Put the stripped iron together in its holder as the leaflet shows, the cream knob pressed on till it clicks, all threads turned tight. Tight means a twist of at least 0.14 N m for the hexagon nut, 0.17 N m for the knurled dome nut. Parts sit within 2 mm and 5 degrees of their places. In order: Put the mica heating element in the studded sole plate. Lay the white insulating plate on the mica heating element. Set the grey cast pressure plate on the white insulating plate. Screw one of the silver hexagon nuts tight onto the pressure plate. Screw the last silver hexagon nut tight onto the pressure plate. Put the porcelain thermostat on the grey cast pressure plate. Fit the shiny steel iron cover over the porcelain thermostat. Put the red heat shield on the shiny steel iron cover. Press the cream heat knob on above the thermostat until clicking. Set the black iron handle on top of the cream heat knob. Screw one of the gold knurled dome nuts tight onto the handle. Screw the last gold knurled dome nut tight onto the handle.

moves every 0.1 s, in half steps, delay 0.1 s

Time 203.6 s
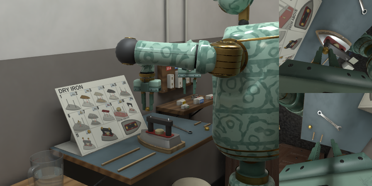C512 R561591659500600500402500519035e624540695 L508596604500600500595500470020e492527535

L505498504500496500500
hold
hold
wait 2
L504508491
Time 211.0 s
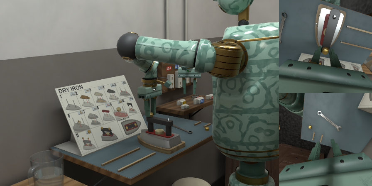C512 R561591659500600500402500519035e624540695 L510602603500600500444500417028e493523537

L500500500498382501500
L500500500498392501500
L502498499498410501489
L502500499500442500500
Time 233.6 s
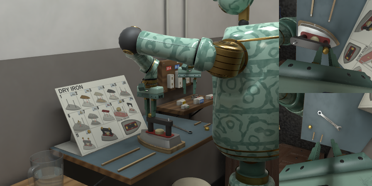C512 R561591659500600500402500519035e624540695 L510603603500600500426500568021e495518539

L499500498500582500500e505486504
L499500498500584500500
L499500498500584500500
L499500498500582500500
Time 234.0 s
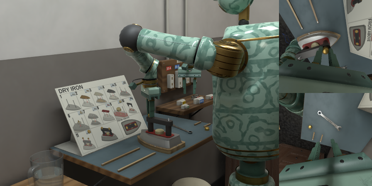C512 R561591659500600500402500519035e624540695 L510603603500600500477500597021e495516540

L499500498500578500500
L499500498500560500500
L502500499500472500500
hold
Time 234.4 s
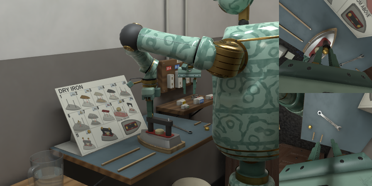C512 R561591659500600500402500519035e624540695 L510603603501600500521500598020e496515540

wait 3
L502500499500500500490
hold
L502500499500504500500
L502500499500510500500
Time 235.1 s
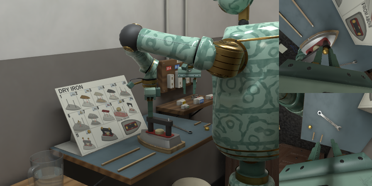C512 R561591659500600500402500519035e624540695 L510603603500600500501500600020e495515540

L502500499498516501500
L502500499498518501500
L502500499500520500500
L502500499500518500500
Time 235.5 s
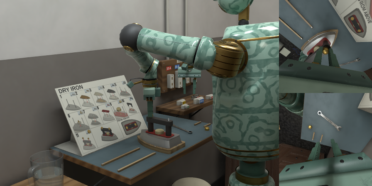C512 R561591659500600500402500519035e624540695 L510603603500600500511500599020e496515540

L502500499500514500500
hold
hold
hold
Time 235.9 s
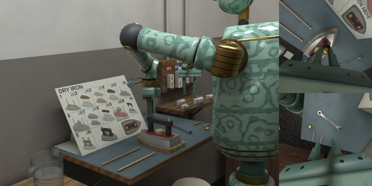C512 R561591659500600500402500519035e624540695 L510603603500600500519500598020e496515540

L502500499500508500500
L502500499500514500500
L502500499500518500500
L502500499500518500500
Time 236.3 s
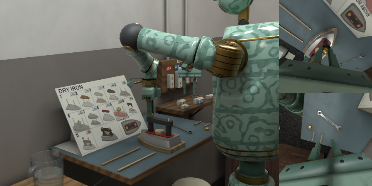C512 R561591659500600500402500519035e624540695 L510603603500600500525500597020e496515540

L502500499500518500500
L502500499500516500500
hold
hold
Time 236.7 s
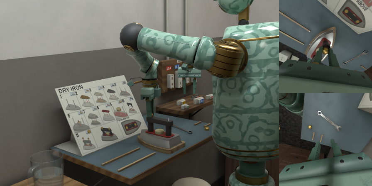C512 R561591659500600500402500519035e624540695 L510603603500600500535500594020e496515541

hold
L502500499500502500510
L502500499500502500509
hold
L500498500500502500500
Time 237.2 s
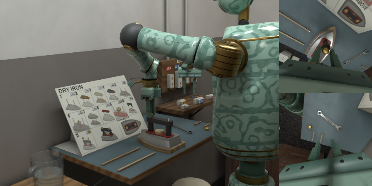C512 R561591659500600500402500519035e624540695 L510603603500600500536500593029e496515541

hold
hold
hold
R511518491500484500500 L501480497
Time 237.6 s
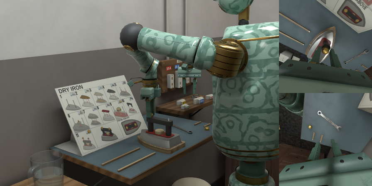C512 R561591659500600500402500519035e624540695 L510603603500600500536500593029e496515541

R523538480500464500500 L499462494500498500500
R538562466500440500500 L487458473500490500500
R549578457501424502500 L469466446500482500500
R553586453501416502500 L456484424500476500500
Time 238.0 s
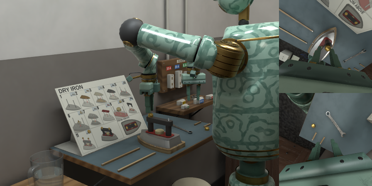C512 R567601654500600500401500488035e626545695 L508596599500600500532500595029e496511537

R553586453498414501500 L450500414500474500500
R551582456498418501500 L449506409500472500500
R545574462500430500500 L449508409497470499500
R527558475501456502500 L448508410497470499500
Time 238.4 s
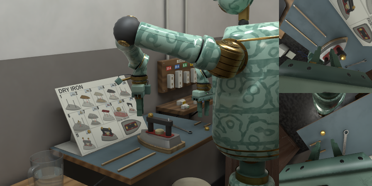C512 R577619645500600499425500434035e631555692 L498596581500600501513499599029e492509519

R512544488500480500500 L448508410498470501500
R503524498 L449506409500470500500e505524405
R502508499 L450506411500470500500e507540405
L453506419498474501500e512534417
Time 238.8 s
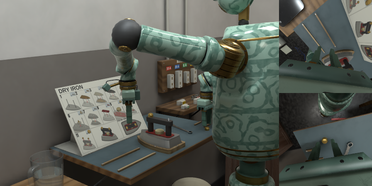C512 R580627642500600500435500424035e633560690 L487598563501600501491499600029e492512499

L459506429498478501500e515526434
L470504448498482501500e512526449
L479502464498488501500
L489500481500494500500
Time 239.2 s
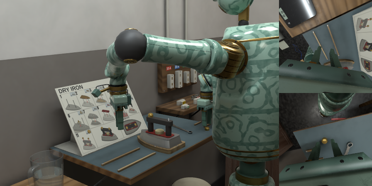C512 R580627642500600500435500424035e633561690 L480599549500600500476500597029e495519484

hold
hold
hold
hold
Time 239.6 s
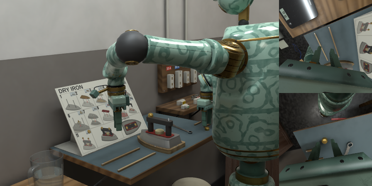C512 R580627642500600500435500424035e633560690 L479599548501600500475500597029e496520482

R502508503
R504518507501500502500
R505524504
R503524501
R500518500
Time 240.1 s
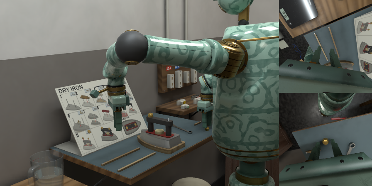C512 R580630643500600500435500424035e634561690 L479599548500600500475500597029e496520482

R500512500
hold
hold
hold
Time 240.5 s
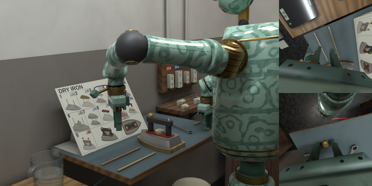C512 R580633643500600500435500424035e634563689 L479599548500600500475500597029e496520482

R500500500500500500482
hold
hold
R500498500500500500495
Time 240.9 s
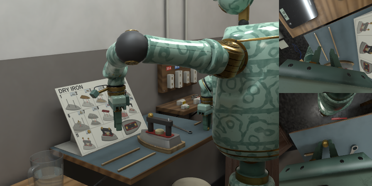C512 R580633643500600500435500424020e634563689 L479599548500600500475500597029e496520482

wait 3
R502480499
R496462493500496500500
R475452473500470500500
R453452451500444500500
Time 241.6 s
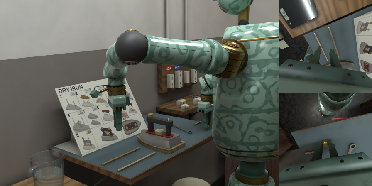C512 R580629643500600500436500423020e634561690 L479599548500600500475500597029e496520482

R439454436500428500500
R435458429500422500500
R434460427500420500500
R435460429498420501500
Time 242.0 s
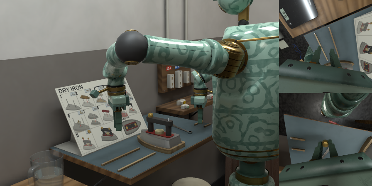C512 R568620631500600500478500402020e613564688 L479599548500600500475500597029e496520482

R434460430498420501500
R433460428498422501500
R433460428498422501500
R433460428498422501500
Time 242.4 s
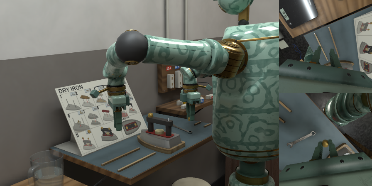C512 R554612616501600500535500406020e589562679 L479599548500600500475500597029e496520482

R434460430499420503500
R436460431499422503500e431496429
R441464435498428501500
R449470444498438501500
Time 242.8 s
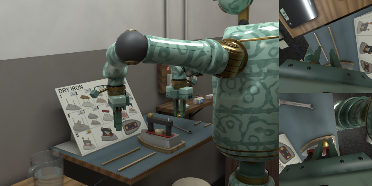C512 R540603601500600500580500441020e571560665 L479599548500600500475500597029e496519482

R461476458498452501500
R474482471499468503500
R487492486499484503500
hold
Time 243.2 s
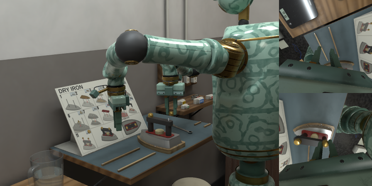C512 R532598591501600500596499473020e563559654 L479599548500600500475500597029e496519482

hold
R502498499500500500500
hold
hold
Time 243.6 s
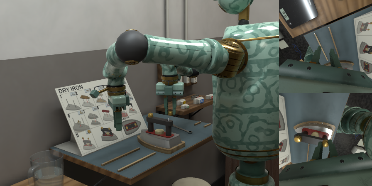C512 R531598591500600500597500475020e563559654 L479599548500600500475500597029e496519482

hold
R495502491
R487504482
R489506481
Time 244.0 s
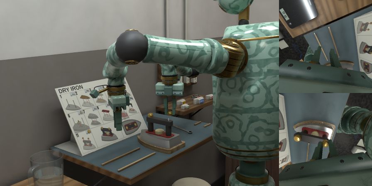C512 R530598590500600500597500475020e563559653 L479599548500600500475500597029e496519482

R493508488
R498506497
hold
hold
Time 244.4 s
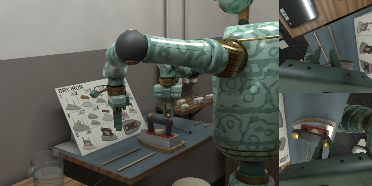C512 R529600588500600500597500475020e562560650 L479599548500600500475500597029e496519482

hold
R502502499
R502506499
R502510499
R500510500
R502512499
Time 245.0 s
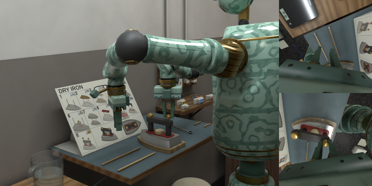C512 R529601587500600500597500475021e562561650 L479599548500600500475500597029e496519482

hold
hold
R502500499499536498500
R500500500499574498500e495484507
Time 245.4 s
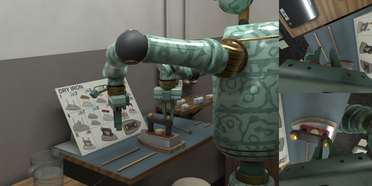C512 R529602588500600500597500475020e563562650 L479599548500600500475500597029e496519482

R500500500501600497500
R502500499502610499500
R502500499502616499500e493466508
R502500499501618497500
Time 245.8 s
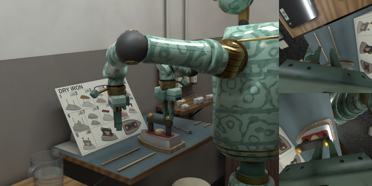C512 R529602588500600500563500422020e561556652 L479599548500600500475500597029e496520482

R502500499501618497500
R502500499502618499500
R502500499502618499500e493466504
R502500499502618499500
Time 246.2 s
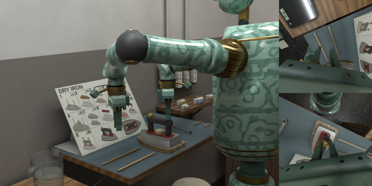C512 R529602588500600500482500402020e560549653 L479599548500600500475500597029e496519482

R502500499501618497500
R502500499501618497500
R502500499502618499500e494468494
R502500499502618499500
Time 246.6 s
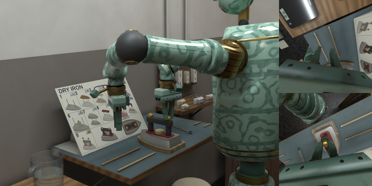C512 R529602588500600499414499449020e559541654 L479599548500600500475500597029e496520482

R502500499501618497500
R501500497501618497500
R501500497501618497500
R501500497499618498500
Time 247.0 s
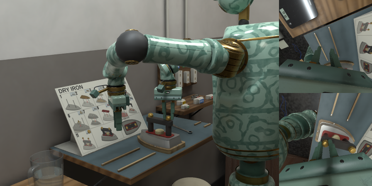C512 R529602588500600500405499531020e558533653 L479599548500600500475500597029e496519482

R501500497500618500500
R501500497502618499500
R501500497501620497500e498466489
R501500497499618498500
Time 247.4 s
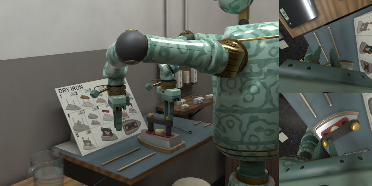C512 R529602588500600501461499592020e557524650 L479599548500600500475500597029e496519482

R501500497500618500500
R501500497502616499500
R501500497502606499500
R501500497500590500500
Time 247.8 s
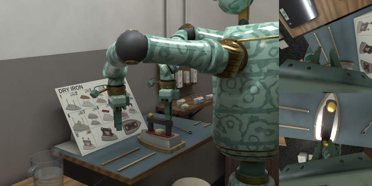C512 R529602588500600500543500590020e557517647 L479599548500600500475500597029e496520482

R502500499500554500500
R502500499500520500500
hold
hold
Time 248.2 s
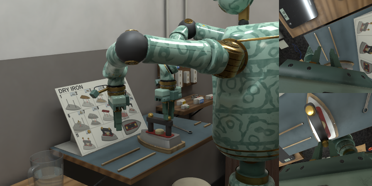C512 R529602588500600500577500564020e557512644 L479599548501600500475500597029e496520482

R502500499500496500510
R502500499500486500508
R500500500500458500500
R498498501500428500500
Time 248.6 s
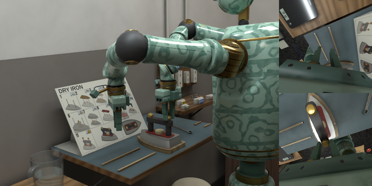C512 R529603588500600500572500569028e557513644 L479599548500600500475500597029e496520482

R500500500498402501500
R500500500498388501500
R501500502498382501500
R500498500501382502500
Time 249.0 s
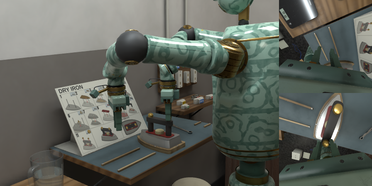C512 R529603588500600500508500600028e557519648 L479599548500600500475500597029e496520482

R500500500501382502500
R502500499499382503500
R502500499498382501500e504546514
R500500500498382501500
